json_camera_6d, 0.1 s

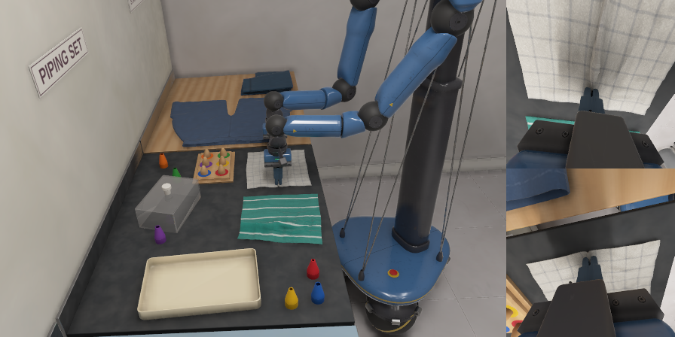R 92 -67 1752, 6 85 53, 100 -5 -5, 2. L 92 44 1575, 6 84 54, 100 -4 -5, 2. Base. Camera 1692, -6 -85 -53
{"right": {"position": [0.092, -0.067, 1.752], "rotation": [0.015, -0.528, 0.849, 0.998, -0.047, -0.047], "gripper": 0.002}, "left": {"position": [0.092, 0.044, 1.575], "rotation": [0.017, -0.537, 0.843, 0.998, -0.040, -0.045], "gripper": 0.002}, "base": [0.000, 0.000, 0.000]}

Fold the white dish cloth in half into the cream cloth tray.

{"right": {"position": [0.092, -0.063, 1.754], "rotation": [0.015, -0.531, 0.847, 0.997, -0.053, -0.051], "gripper": 0.000}, "left": {"position": [0.094, 0.048, 1.577], "rotation": [0.017, -0.536, 0.844, 0.998, -0.045, -0.049], "gripper": 0.002}, "base": [0.000, 0.000, 0.000]}
